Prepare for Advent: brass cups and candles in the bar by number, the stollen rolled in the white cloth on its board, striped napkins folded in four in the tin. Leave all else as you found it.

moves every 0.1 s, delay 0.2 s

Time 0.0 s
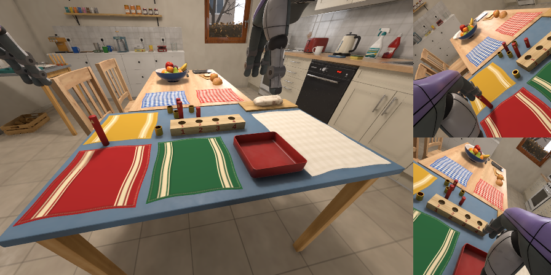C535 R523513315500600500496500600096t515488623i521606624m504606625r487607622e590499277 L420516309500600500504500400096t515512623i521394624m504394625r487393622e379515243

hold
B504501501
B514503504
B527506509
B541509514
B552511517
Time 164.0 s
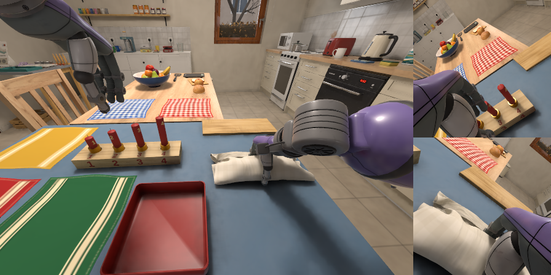C534 R538577325500600500490500600079t515501624i521596627m504593625r487593621e611533273 L457523314500600500508500400030t515476624i521431625m504430625r487430622e395507262

Rt500505500i500503499r500494500
Rt499501500m500495500
hold
Rm501495500r501495500
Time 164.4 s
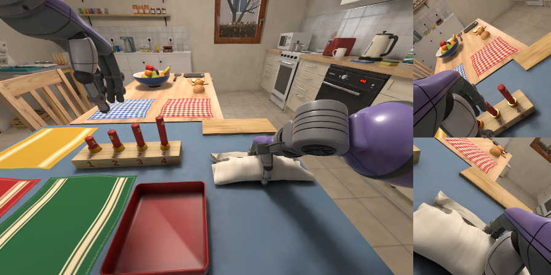C534 R538578325500600500490500600082t516500624i521603625m503591625r487589621e611533273 L457523314500600500508500400030t515476624i521431625m504430625r487430622e395507262

Rm501495500r501495500
Rr500495500
Rm500495500r500495500
Rt499503501r500495500
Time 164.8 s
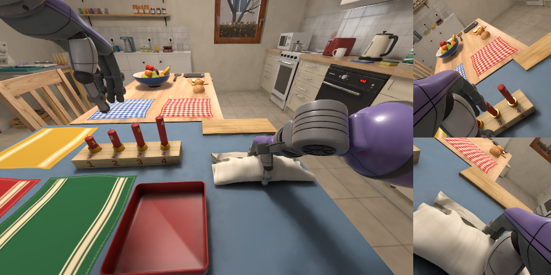C534 R538578325500600500490500600083t516498624i521603625m504589626r488587622e611533273 L457523314500600500508500400030t515476624i521431625m504430625r487430622e395507262

Rm500495500
Rm500495500r500495500
Rt499502501m500495500r500495500
hold
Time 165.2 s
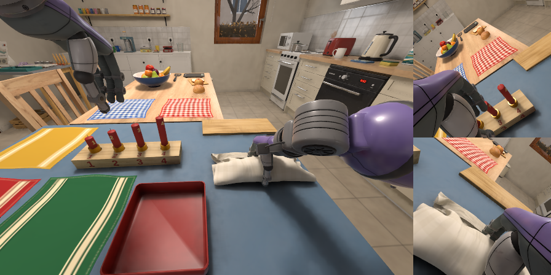C534 R538577325500600500490500600084t516496624i521603625m504587626r487585622e611533273 L457523314500600500508500400030t515476624i521431625m504430625r487430622e395507262

Rt499502501m501495500r500495500
Rt500502500m501495499r500495500
Rt500501500m500495499
Rm500495500r500495500
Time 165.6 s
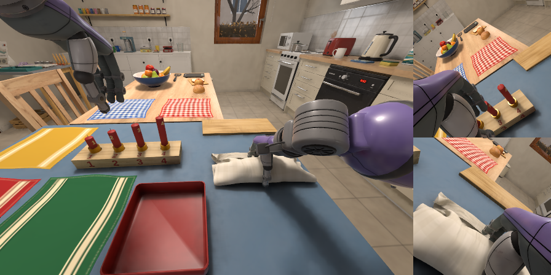C534 R538577325500600500490500600086t516493624i521603625m504585626r487583622e611533273 L457523314500600500508500400030t515476624i521431625m504430625r487430622e395507262

Rm500495500r500495499
Rt499503501m500495500r501495499
Rm500494500r501494500
hold
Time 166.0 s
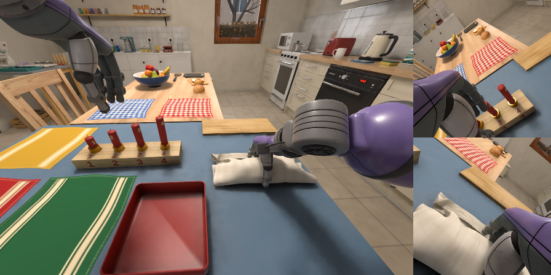C534 R538577325500600500490500600087t516491623i521603625m504583626r487580622e611533273 L457523314500600500508500400030t515476624i521431625m504430625r487430622e395507262

Rm501494499r500495500
Rm501493499r500494499
Rt499505501
Rt499510502i500498500m500497499r500508499
Rt499517503i500495501m500496498
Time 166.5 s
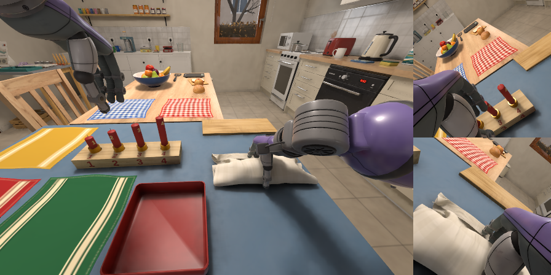C534 R538577325500600500490500600088t517489623i521603625m504580626r487578622e611533273 L457523314500600500508500400030t515476624i521431625m504430625r487430622e395507262

Rt499522504i500493502m500494499
hold
hold
Rt499516502m501489498r500499500
